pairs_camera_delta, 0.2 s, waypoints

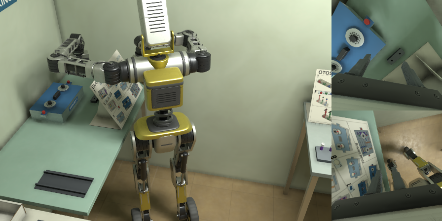R -132 -200 2050, 1 80 61, 98 10 -15, 26. L -504 -236 2136, 0 79 62, 95 -19 24, 80. Base. Camera 2105, -1 -79 -61

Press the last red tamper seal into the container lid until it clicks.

R: position x=+0 y=+0 z=+0 | L: position x=+2 y=+0 z=-2 rotation rx=-0.8 ry=+0.2 rz=-0.3 | base forward=+0 left=+0 turn_left=+0.0
